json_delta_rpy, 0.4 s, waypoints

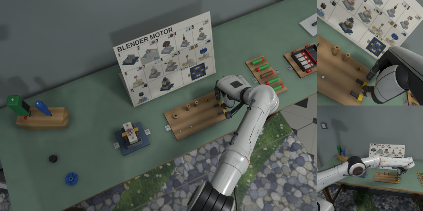R 738 -451 847, 0 0 -100, 97 26 0, 7, tips 21 45 176, 22 86 178, 9 62 106, -14 57 94, -30 56 84. Base. Camera 302 -98 1928, 39 -7 -92, -17 -99 0

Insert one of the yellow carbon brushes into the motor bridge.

{"arm": {"position": {"x": -0.5, "y": 0.3, "z": -14.5}, "rotation": {"roll": 0.0, "pitch": -0.1, "yaw": 0.0}, "thumb": {"thumb_x": 0.0, "thumb_y": 0.1, "thumb_z": 0.0}, "index": {"index_x": -0.4, "index_y": 0.4, "index_z": 0.2}, "middle": {"middle_x": -0.1, "middle_y": -0.2, "middle_z": -0.1}, "ring": {"ring_x": -0.1, "ring_y": 0.0, "ring_z": 0.1}, "little": {"little_x": -0.4, "little_y": 0.0, "little_z": -0.1}}, "base": {"forward": 0.0, "left": -0.2, "turn_left": 0.0}}
